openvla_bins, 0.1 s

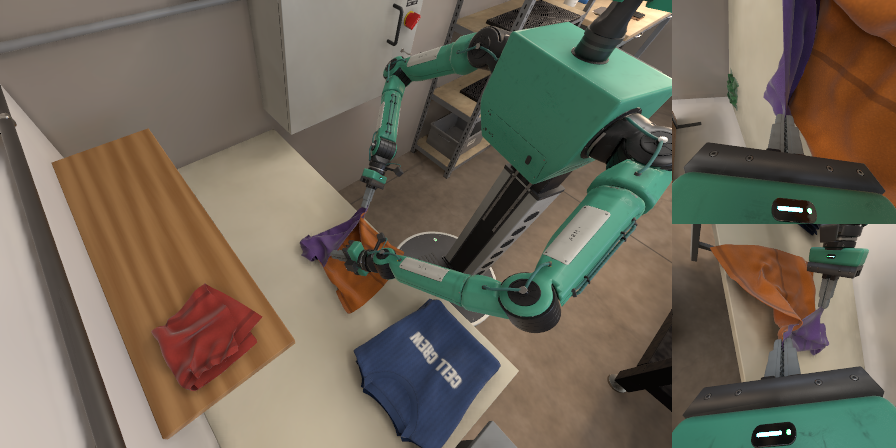R 107 -70 1149, -31 94 10, -52 -8 -85, 3. L -2 103 1064, -73 -6 68, 40 77 50, 2. Base. Camera 1776, 5 -58 -81

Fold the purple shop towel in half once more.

128 128 128 128 128 128 1 129 127 129 128 128 128 0 128 128 128
